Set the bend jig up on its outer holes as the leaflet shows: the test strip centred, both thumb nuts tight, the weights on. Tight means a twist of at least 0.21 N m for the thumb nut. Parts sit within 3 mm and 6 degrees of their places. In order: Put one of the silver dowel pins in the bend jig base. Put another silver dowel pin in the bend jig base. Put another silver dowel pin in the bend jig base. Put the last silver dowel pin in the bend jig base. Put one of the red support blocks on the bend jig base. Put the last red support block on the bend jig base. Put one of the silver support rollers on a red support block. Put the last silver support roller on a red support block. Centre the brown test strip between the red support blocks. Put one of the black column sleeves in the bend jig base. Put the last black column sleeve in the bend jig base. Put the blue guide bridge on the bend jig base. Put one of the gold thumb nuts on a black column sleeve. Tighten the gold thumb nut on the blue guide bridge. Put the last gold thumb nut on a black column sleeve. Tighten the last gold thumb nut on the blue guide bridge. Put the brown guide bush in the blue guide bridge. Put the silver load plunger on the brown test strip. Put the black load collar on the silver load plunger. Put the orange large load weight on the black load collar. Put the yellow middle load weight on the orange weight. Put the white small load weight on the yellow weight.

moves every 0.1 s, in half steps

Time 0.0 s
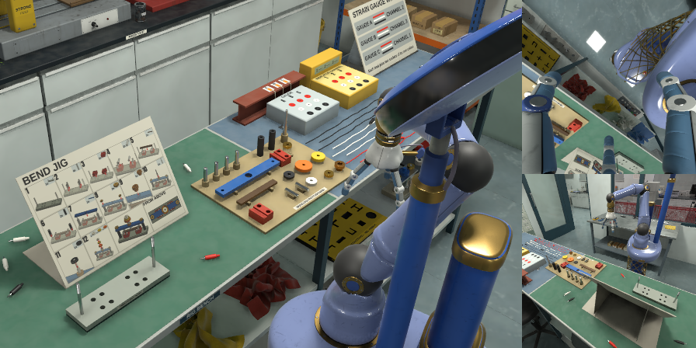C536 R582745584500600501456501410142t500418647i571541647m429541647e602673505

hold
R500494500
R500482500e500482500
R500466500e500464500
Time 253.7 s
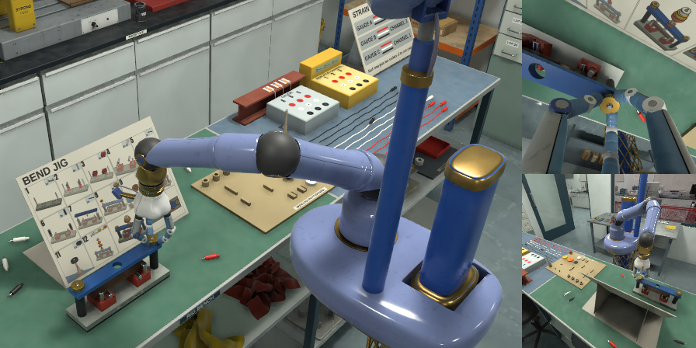C536 R443776561498600498571503570022t500481645i519505646m487513645e514686529

R498498502498538500500
R498498502500528500500i456488465m531469468
R500496500500510500500i457490467m531467467
hold
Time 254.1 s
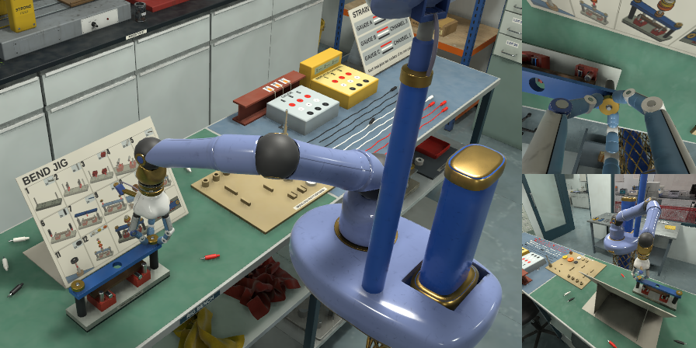C536 R443776561498600498582503557022t500482645i518504645m487515645e514687528

Rt501530480i457491467m530465466
hold
Rt501530480i456493467m530464466
R502496500500512500500
R502496500500530500500
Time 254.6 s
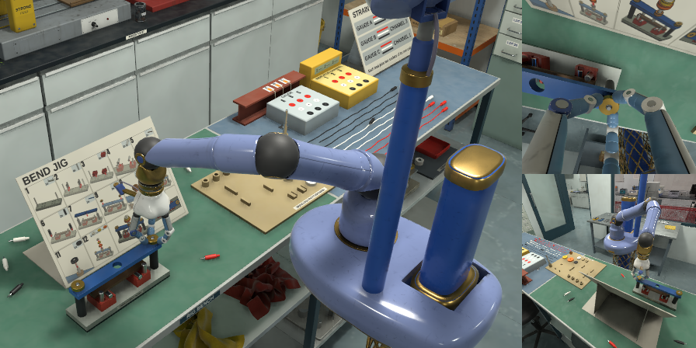C536 R443776561498600498583503556022t500482645i518504645m487515645e514687528

R500496500498534500500t501530480i456494467m529463465
hold
Rt501530480i456496467m528461465
Rt501530480i456496468
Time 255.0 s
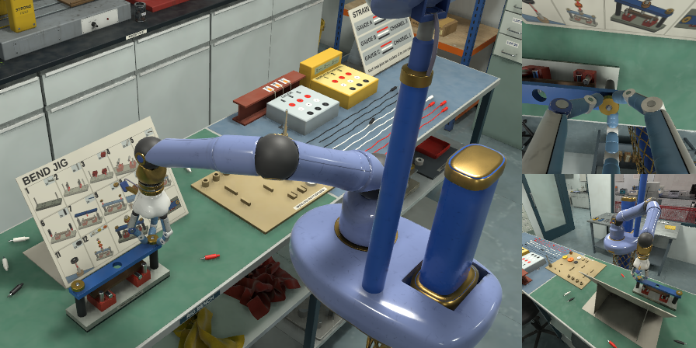C536 R443776561498600497591503542022t500482645i517504645m486515645e513688528

Rt501530480i456497468m528460465
Rt501516491i473494484m522476482
Rt500500499i500499500m501500500
Rt500499500i501500500m500501500
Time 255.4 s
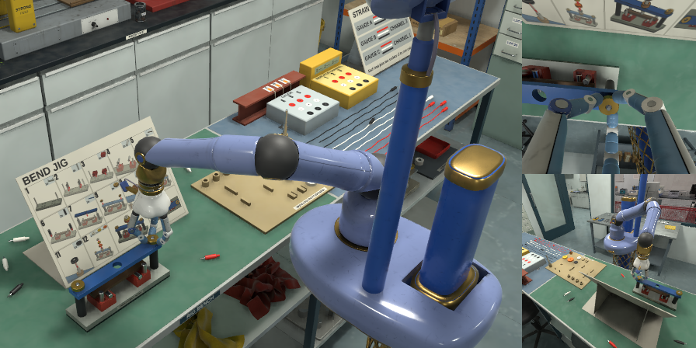C536 R443776562498600497591503542023t500481645i518504645m486515646e513688528

Rt500499500i501501500
Rt500499500i500501500m499500500
R502500500t500498500i501502500m498500500
Rt500490501i507508500m490501500
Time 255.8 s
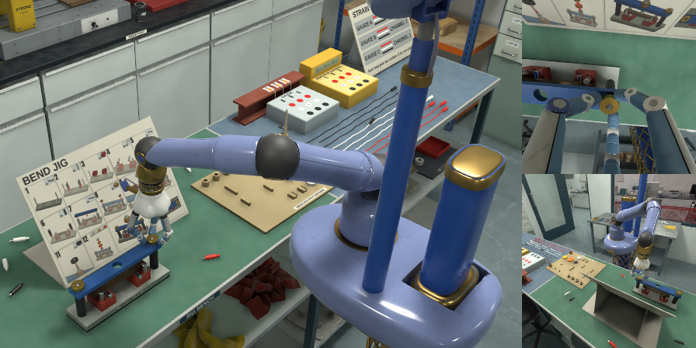C536 R443775561498600497591503541029t500478645i521506646m484517646e514687528

Rt500487501i512512500m486501500
Rt500490501i510511500m489501500
Ri505506500m494500500
Ri500502500
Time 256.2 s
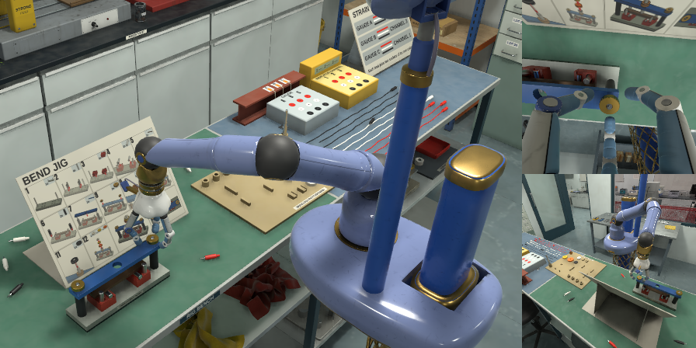C536 R443775561498600497591503541052t500467646i530517646m471518646e514687528

Rt500499500m499499500
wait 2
R500484500e503500495
R502456502500502500500
R518440516500506500500
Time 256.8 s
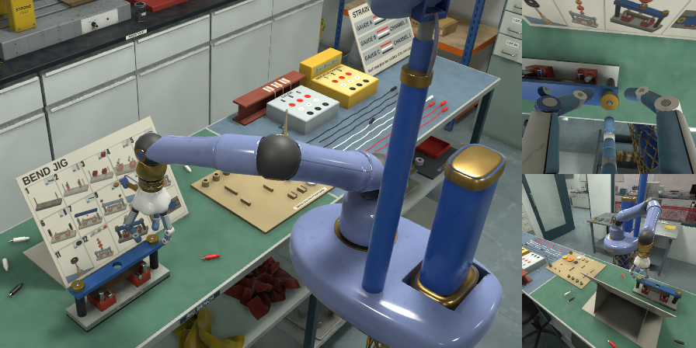C536 R443771561498600497591503541052t500466646i530517646m471517646e515686527

R545440543500512500500
R570462566500518498500
R586492581500522498500e525464509
R592512588500524498500e514476509
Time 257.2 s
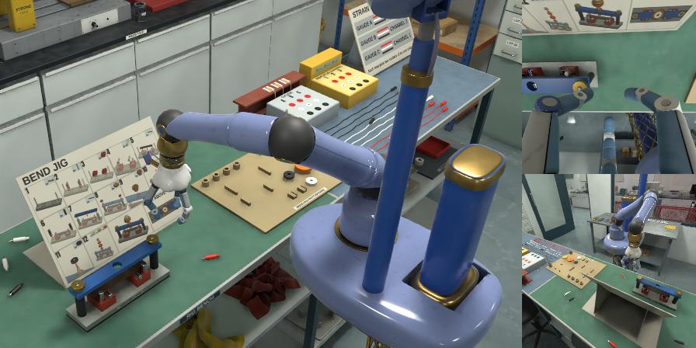C536 R453763572497600497595504532052t500466646i530517646m471517646e521677529

R594518590502528498500
R596520589501530496500
R596520591501532496500
R596520591502534498500e491490531
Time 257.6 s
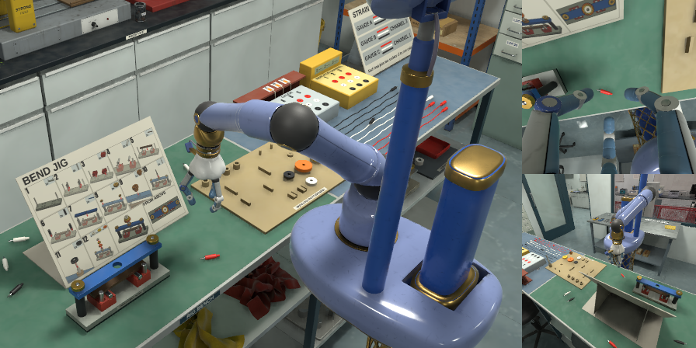C536 R476767593498600497600503508052t500466646i530517646m471517646e522672534

R596520589502534498500e484496536
R596518589502536498500e477498544
R596518591501536496500e473500553
R594518592501538496500e469504564
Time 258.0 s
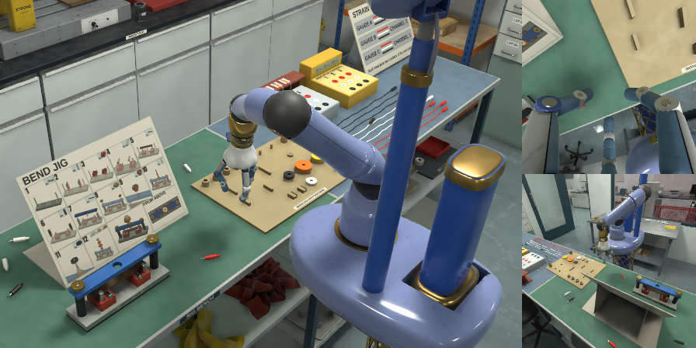C536 R496771612498600498598502482052t500466646i530517646m471517646e518670544

R594520590502538498500e469508573
R596520589502538498500e469510581
R596518589502538498500e471514589
R594518592502538498500e474518596
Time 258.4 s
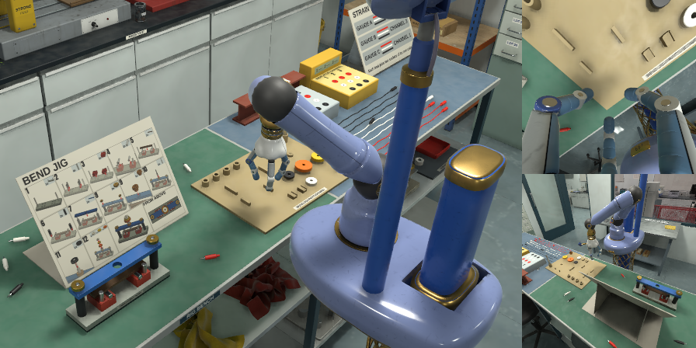C536 R516775631498600498589501455052t500466646i530517646m471517646e511672562

R596518591503536497500e480522603
R594518590503536497500e487526607
R593518588502534498500e496528612
R594518590502534498500e505532616
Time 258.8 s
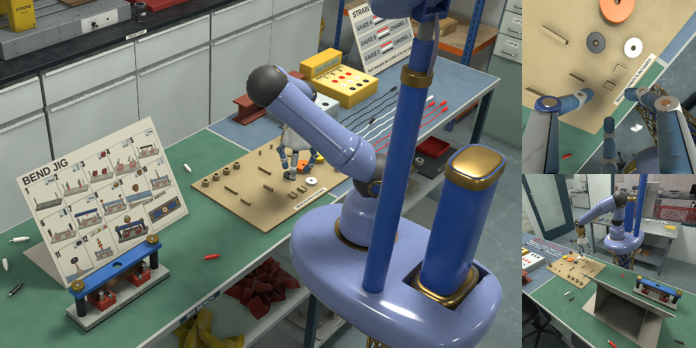C536 R537780651499600499574500433052t500466646i530517646m471517646e509677586

R594518590502532498500e515534613
R594516590502528498500e525536611
R594516590504526499500e534540607
R592516588504524499500
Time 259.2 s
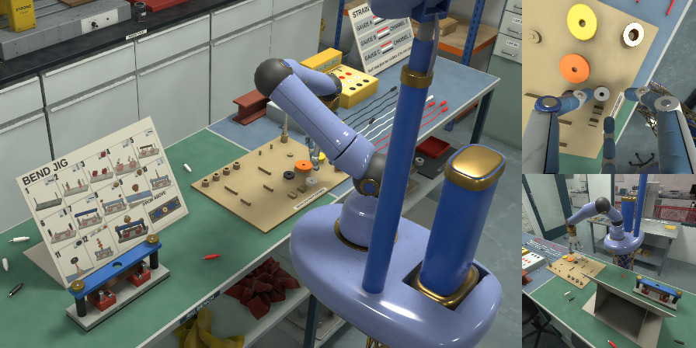C536 R557784670500600499558499418052t500466646i530517646m471517646e514685611

R588516583502522500500
R571522568502516500500
R545530545504510499500
R521526522
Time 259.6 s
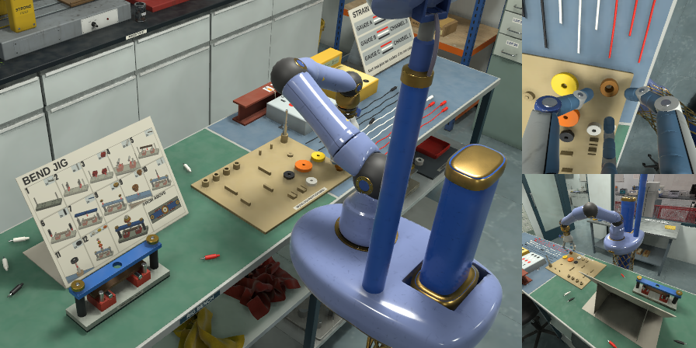C536 R572789684500600499547499412052t500466646i530517646m471517646e524693627

R506512509
hold
hold
hold
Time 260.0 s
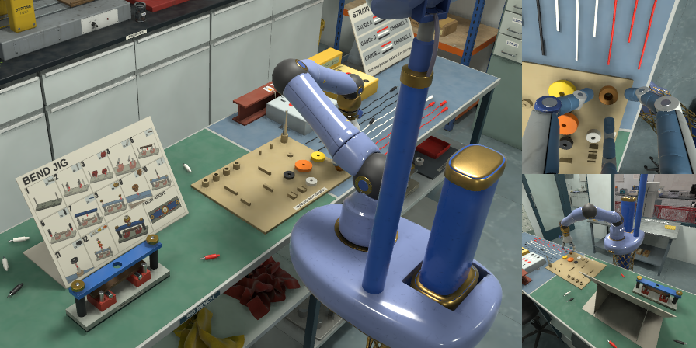C536 R573790685500600500547500412052t500466646i530517646m471517646e525694629

hold
hold
hold
R500512500498500498500t500504500i496498500m504498500
R500526502e496524509
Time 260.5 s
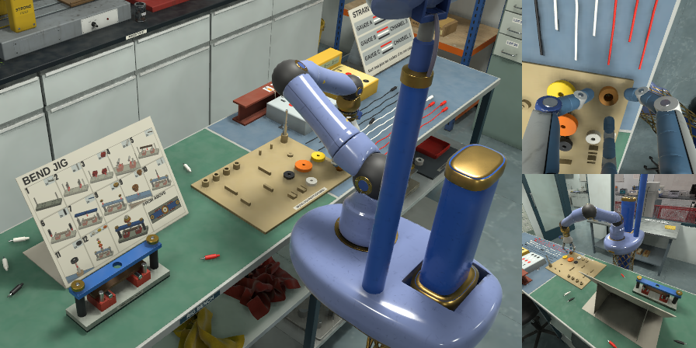C536 R573792685500600499547499412048t500468646i528516646m472516646e525694629

R500530502t500504500m504498500
R500522500t500504500i496498500m504498500
R500512500t500504500m503498500
Rt500504500i496498500m503498500
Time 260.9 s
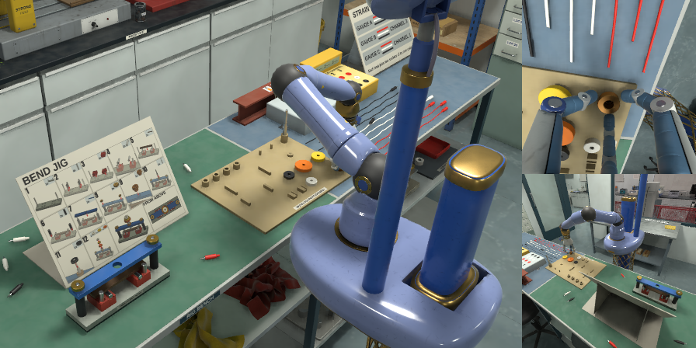C536 R573796685500600499547499412039t500473646i524514646m477514646e524698630

Rt500504500i496498500m503497500
Rt500504500m503498500
Rt500504500i497498500m504498500
Rt500504500i497498500m504498500
Rt500499500i497498500m499500500
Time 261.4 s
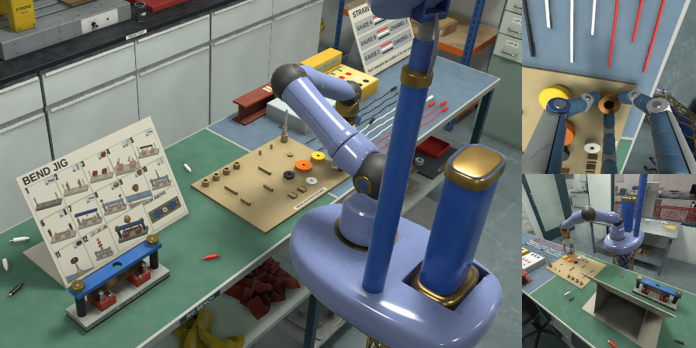C536 R573796685500600499547499412031t500476647i520512647m479512647e524698630

Rt500502499i498499499m502498499
R500496498t500506497i493496497m508495496
R495474495t500511496i489494495m513493494
R484450485500498500500t500508497i492495496m510495496
R455452457500490500500
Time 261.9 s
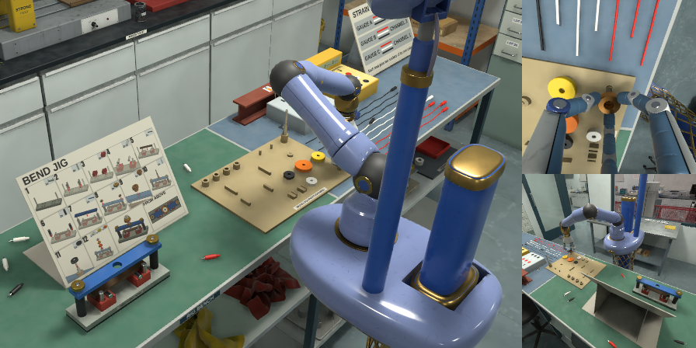C536 R571790683501600500548499412028t500478646i519511646m481512646e523694627

R429466430500484500500i491495496m510493496e451458421
R411476415500480500500t500509497i490494495m511492495e446460404
R408480410498476500500t500510496i488493494m512492494e452462394
R408482408498474500500m513492494e463462389
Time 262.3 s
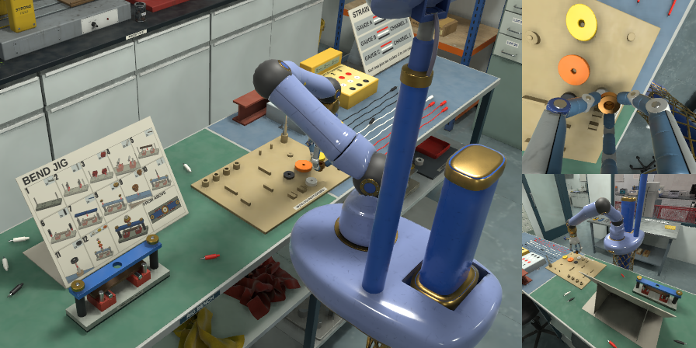C536 R552784665501600500562500421028t500478646i519511646m481511646e513685607

R406482408498472500500e470464386
R406482410498470500500e480466386
R406482410498468500500e493470385
R408482408496466501500e501474385
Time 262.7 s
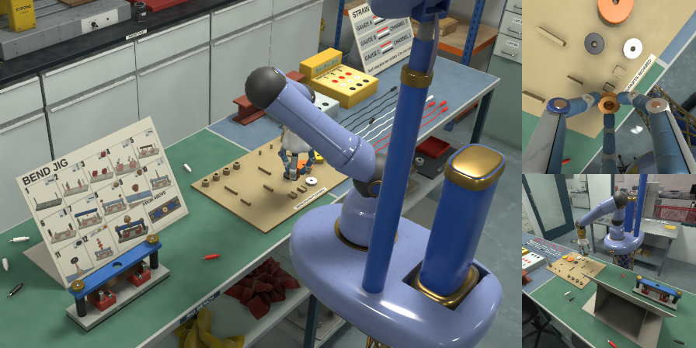C536 R534781648501600501576500435028t500478646i519511646m481511646e508677582

R408482408498466500500
R406482410498464500500
R407482412498464500500
R407480412498462500500
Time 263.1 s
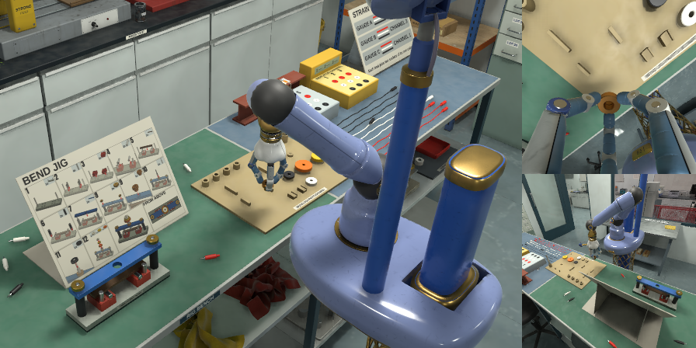C536 R512776626501600501592499460028t500478646i519511646m481511646e512672558

R408480410498462500500i488494495m512491494e528494416
R408482410498462500500e528498424
R407482412498462500500e527500437
R407480412497462503500e525502447
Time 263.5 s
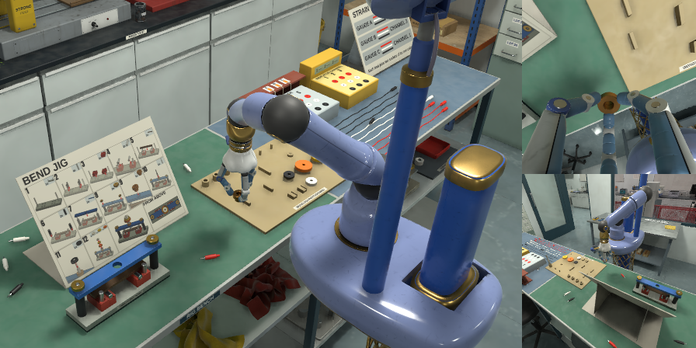C536 R492772607501600500599499488028t500478646i518511646m481511646e518672541

R407480412498462502500
R406482410498462502500
R408482410498462500500
R407480412498464500500
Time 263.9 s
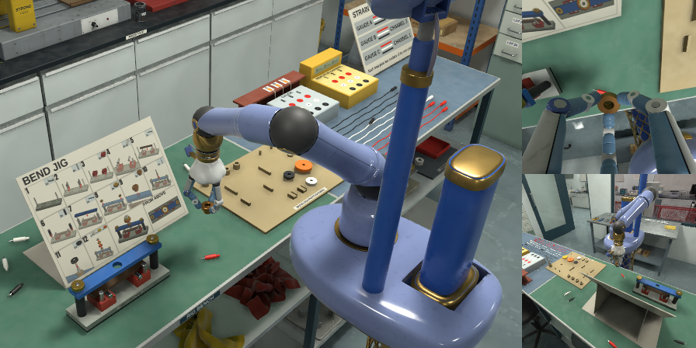C536 R472768587501600500599499516028t500478646i518511646m481511646e522673532

R407480412498466502500e497520478
R406480410498466502500e492526481
R406482410498468502500e485528489
R405482413498470502500e477530497
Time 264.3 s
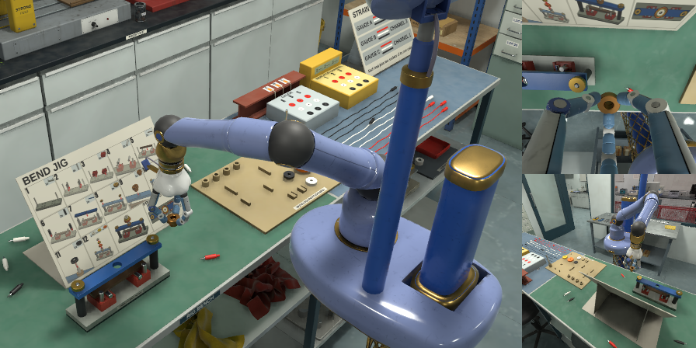C536 R452764568501600500592499539028t500478646i518511646m481511646e520679527

R405480413498470500500e470534503
R406480410498472500500e463540510
R407486412498476502500e459548517
R412502419498478502500e452558525
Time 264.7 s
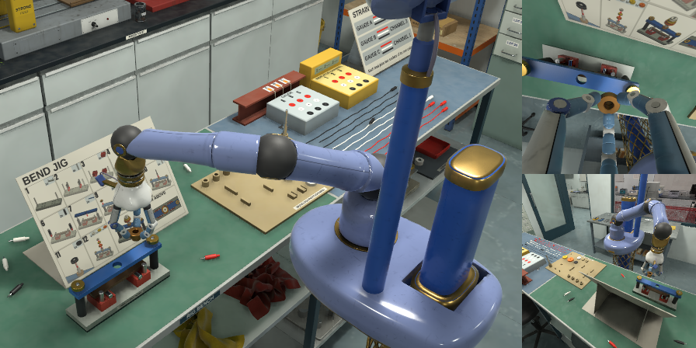C536 R433761549501600501582499557028t500478646i518511646m481511646e512688529

R423520429498482502500e451564529
R451538456497488503500
R478546482497492503500t500511496i490493495
R494530499
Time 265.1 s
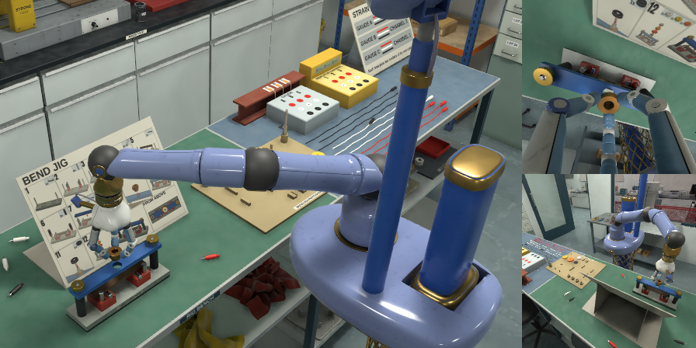C536 R424769540501600500577499564028t500478646i518511646m481511646e505699533

hold
hold
hold
hold
hold
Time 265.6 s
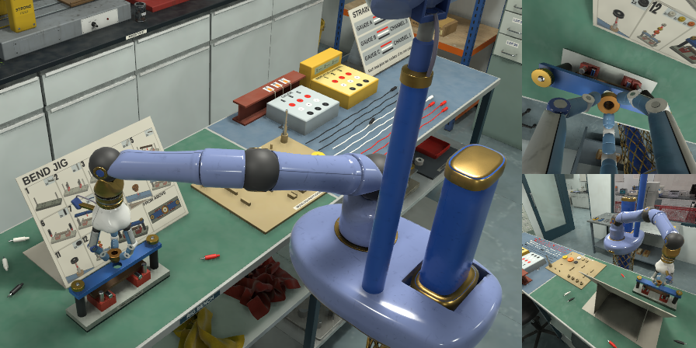C536 R424769541500600499577500564028t500478646i519511646m481511646e505699533

hold
R500500500
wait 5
R500498502
hold
hold
hold
R506506499
R510514498
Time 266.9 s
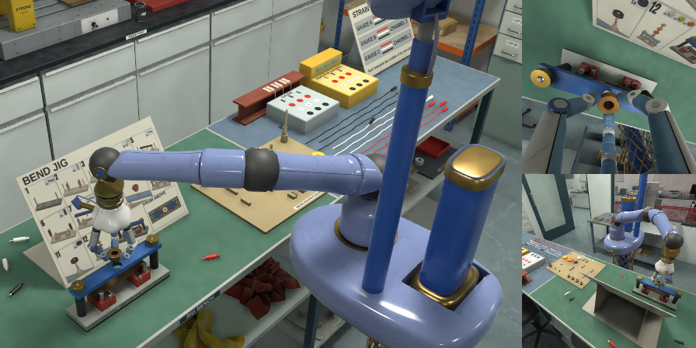C536 R424769541500600499577500564028t500478646i519511646m481511646e505699532

R508512498
R502510500
R500510500
R500512500
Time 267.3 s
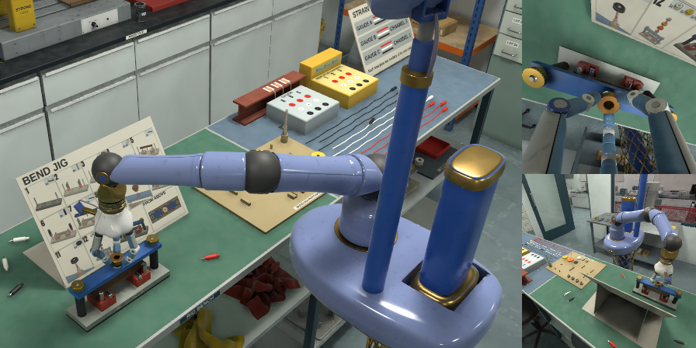C536 R425773540500600499577500564028t500478646i519511646m481511646e506700531

R502514502
R500518502
R500518502t500512495i491495497
hold
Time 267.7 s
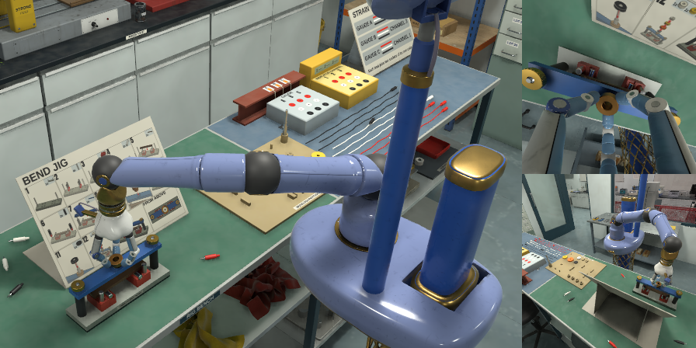C536 R425774540500600499577501564028t500476647i518509644m481509645e505700531

hold
hold
Ri491497497m511494496
hold
hold
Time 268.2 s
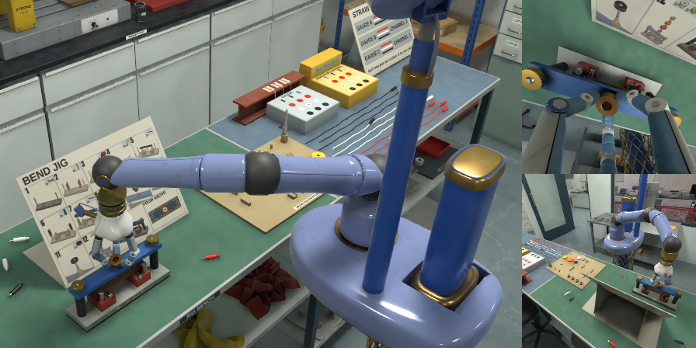C536 R425774540500600499577501564028t500476647i518509645m481509645e505700531

R503504503496500501500
R503496503495500503500
R503494503491500506500
R505494503488500509500t499514494i492495497m511492495
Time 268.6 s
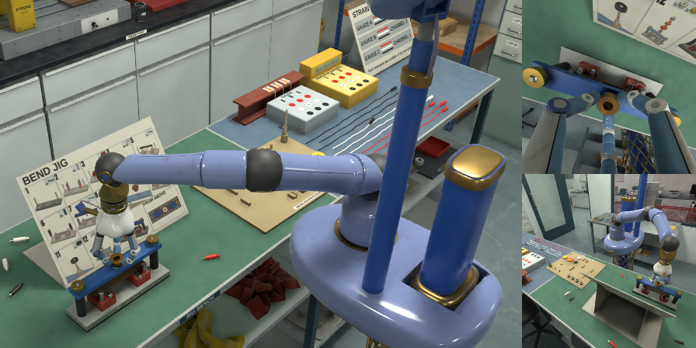C536 R425773540497600495577505564028t500477647i518511646m481511646e507697531

R505492505486500511500
R503490505486500511500i491493496m512490494
R501490504490500508500
R500492502493500506500
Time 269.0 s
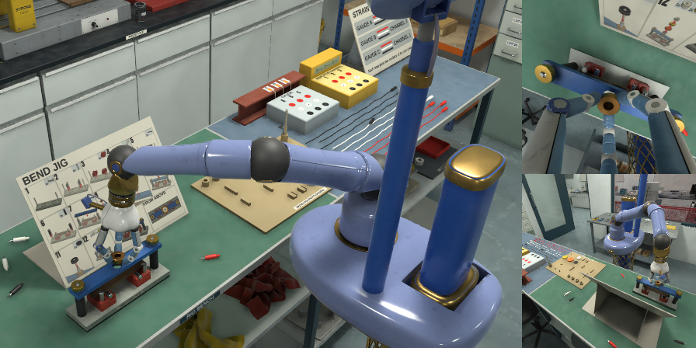C536 R425772541490598486576517562028t500478646i519511646m481511646e509691531

R500494502
hold
hold
hold
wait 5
